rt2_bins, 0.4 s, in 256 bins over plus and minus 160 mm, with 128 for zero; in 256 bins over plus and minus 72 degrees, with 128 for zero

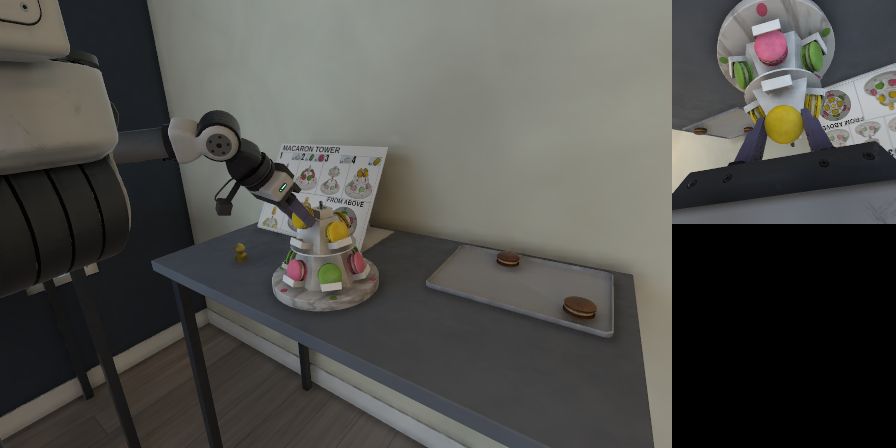R 675 17 1019, 57 -29 -77, 46 89 1, 46. Base. Camera 104 -311 1225, 87 38 -32, 39 -92 -5

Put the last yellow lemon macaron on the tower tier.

0 129 128 125 128 128 128 159 128 128 128
